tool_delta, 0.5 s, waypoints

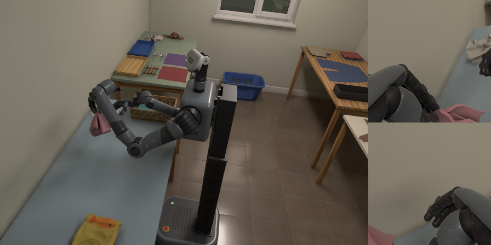R -337 1051 1560, -46 44 -77, -86 0 51, 41, tips 17 18 124, 26 76 125, 6 76 124, -15 76 121. L -400 944 1423, 0 100 1, 78 1 -63, 1, tips 15 -33 124, 24 -50 125, 6 -52 126, -13 -48 121. Base. Camera 2098, 5 57 82, 100 -9 0

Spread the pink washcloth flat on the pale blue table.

R499500500500500500501t500500500i500500500m500500500r500500500 L501500500500500500499t506468487i498519491m500513493r500500500 B500500500
